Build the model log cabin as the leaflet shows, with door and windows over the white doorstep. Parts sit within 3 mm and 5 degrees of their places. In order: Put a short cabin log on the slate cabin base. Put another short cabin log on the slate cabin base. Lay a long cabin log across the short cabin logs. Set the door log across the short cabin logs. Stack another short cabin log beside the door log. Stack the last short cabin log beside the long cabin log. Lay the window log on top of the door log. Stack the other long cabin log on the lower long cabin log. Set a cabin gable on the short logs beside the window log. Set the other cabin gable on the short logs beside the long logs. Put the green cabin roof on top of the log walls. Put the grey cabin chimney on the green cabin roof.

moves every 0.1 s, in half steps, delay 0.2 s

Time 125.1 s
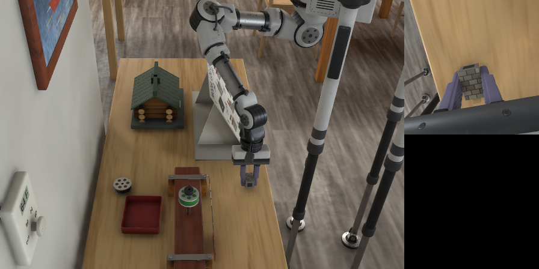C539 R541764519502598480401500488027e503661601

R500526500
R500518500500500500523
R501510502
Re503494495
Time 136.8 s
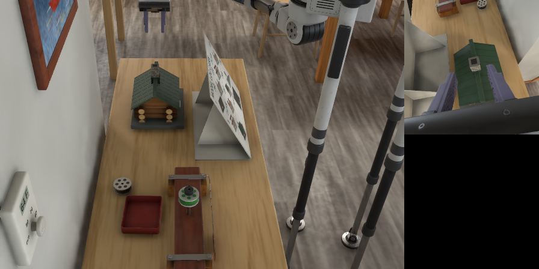C539 R458695641504570429400501495047e541680702

done
